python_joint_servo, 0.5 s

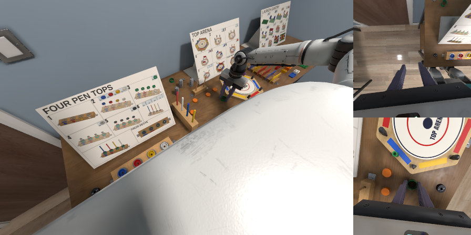R joints 87 81 -115 82 -87 62 -100, 379 -566 17, 0 0 -100, -99 -17 0, 33. L joints 120 84 -95 114 -76 112 -140, 341 411 309, 0 0 -100, 11 -99 0, 44. Torso joints 382. Base. Head -34 57. Camera 128 -40 559, 45 -31 -83, -57 -82 0
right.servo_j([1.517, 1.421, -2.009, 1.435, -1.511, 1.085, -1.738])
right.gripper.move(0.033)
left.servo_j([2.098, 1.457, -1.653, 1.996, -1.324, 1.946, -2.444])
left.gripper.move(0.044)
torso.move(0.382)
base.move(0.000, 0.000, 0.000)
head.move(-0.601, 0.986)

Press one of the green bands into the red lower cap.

right.servo_j([1.657, 1.524, -1.863, 1.611, -1.574, 1.366, -1.737])
right.gripper.move(0.000)
head.move(-0.599, 0.986)
